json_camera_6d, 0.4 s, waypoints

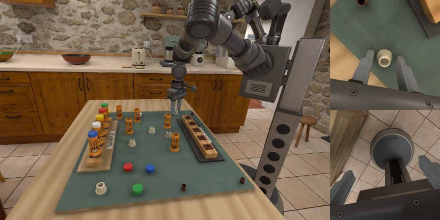R 357 -352 1096, -5 92 38, 58 -29 76, 110. L 57 2 901, -5 92 38, -64 27 -72, 38. Base. Camera 1222, 5 -92 -38
{"right": {"position": [0.357, -0.352, 1.096], "rotation": [-0.815, -0.256, 0.519, 0.577, -0.288, 0.764], "gripper": 0.110}, "left": {"position": [0.057, 0.002, 0.901], "rotation": [0.765, 0.279, -0.581, -0.643, 0.266, -0.718], "gripper": 0.038}, "base": [0.000, 0.000, 0.000]}

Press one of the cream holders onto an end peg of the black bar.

{"right": {"position": [0.358, -0.352, 1.096], "rotation": [-0.815, -0.256, 0.519, 0.577, -0.288, 0.764], "gripper": 0.110}, "left": {"position": [0.057, 0.004, 0.902], "rotation": [0.765, 0.280, -0.580, -0.643, 0.266, -0.718], "gripper": 0.038}, "base": [0.000, 0.000, 0.000]}
